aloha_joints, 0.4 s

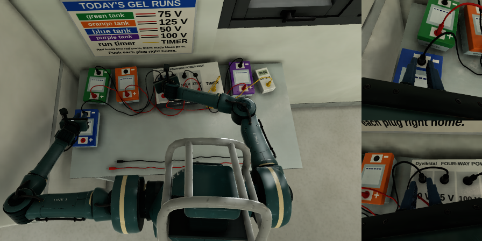R joints 78 -4 -98 64 -138 55 66, 610 123 149, 65 22 -73, 34 -94 3, 21. L joints 91 94 -123 102 -127 17 33, 446 521 112, 70 3 -71, -1 -100 -5, 21. Torso joints 455. Base. Camera 60 59 1193, 30 -1 -95, -3 -100 0
[1.593, 1.637, -2.154, 1.772, -2.219, 0.296, 0.584, 0.19, 1.363, -0.067, -1.713, 1.110, -2.412, 0.959, 1.146, 0.19, 0.455, 0.000, 0.000, 0.000]

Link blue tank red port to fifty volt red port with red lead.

[1.599, 1.748, -1.939, 1.900, -1.910, 0.674, 0.041, 0.19, 1.531, 0.063, -1.652, 1.419, -2.130, 1.238, 0.935, 0.19, 0.455, 0.000, 0.000, 0.000]
